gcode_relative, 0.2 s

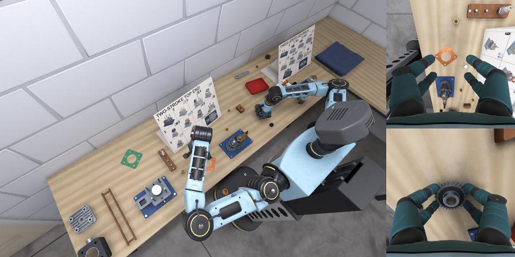R 371 -273 33, 0 0 -100, 94 -35 0, 41, tips 19 -27 130, 19 30 131, -19 32 131, -19 -30 131. L 359 302 220, 0 0 -100, 100 -1 0, 53, tips 19 35 131, 19 -35 131, -19 -35 131, -19 35 131. Base. Camera 159 538 1068, 34 -31 -88, -61 -79 4

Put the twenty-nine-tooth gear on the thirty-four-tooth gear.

T1 G91 G1 X0.0 Y0.0 Z0.0 A0.0 B0.0 C0.0 S26.0
T2 G91 G1 X0.0 Y0.0 Z0.0 A0.0 B0.0 C0.0 S52.9
